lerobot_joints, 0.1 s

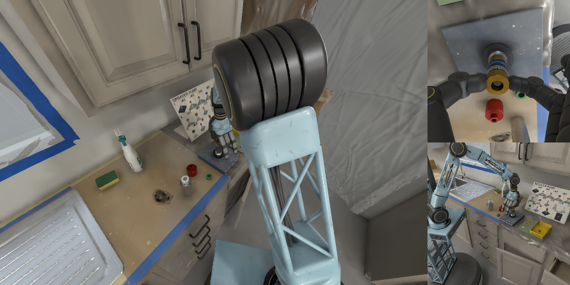R joints -51 27 -32 103 17 55 147, 627 288 1043, 0 0 -100, -69 -72 0, 25, tips 0 -27 157, 30 97 175, 0 21 159, -30 97 175. Torso joints 485. Base. Head 10 44. Camera 22 217 1641, 71 12 -70, 17 -99 0
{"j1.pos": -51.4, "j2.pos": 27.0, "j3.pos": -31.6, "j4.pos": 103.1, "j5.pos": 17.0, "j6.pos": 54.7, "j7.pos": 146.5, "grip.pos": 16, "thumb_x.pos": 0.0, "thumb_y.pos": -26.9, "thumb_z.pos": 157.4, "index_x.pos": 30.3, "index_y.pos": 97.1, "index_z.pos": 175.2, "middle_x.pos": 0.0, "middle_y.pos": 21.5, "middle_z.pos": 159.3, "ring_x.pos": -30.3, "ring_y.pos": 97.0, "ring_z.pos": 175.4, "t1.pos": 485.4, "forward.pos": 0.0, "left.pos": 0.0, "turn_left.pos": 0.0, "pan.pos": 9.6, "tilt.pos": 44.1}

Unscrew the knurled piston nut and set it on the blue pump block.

{"j1.pos": -46.9, "j2.pos": 25.9, "j3.pos": -25.7, "j4.pos": 103.1, "j5.pos": 13.7, "j6.pos": 54.2, "j7.pos": 124.3, "grip.pos": 7, "thumb_x.pos": 0.0, "thumb_y.pos": -5.7, "thumb_z.pos": 146.1, "index_x.pos": 30.3, "index_y.pos": 94.9, "index_z.pos": 176.0, "middle_x.pos": 0.0, "middle_y.pos": -11.0, "middle_z.pos": 138.6, "ring_x.pos": -30.3, "ring_y.pos": 95.5, "ring_z.pos": 175.9, "t1.pos": 485.4, "forward.pos": 0.0, "left.pos": 0.0, "turn_left.pos": 0.0, "pan.pos": 9.5, "tilt.pos": 44.1}
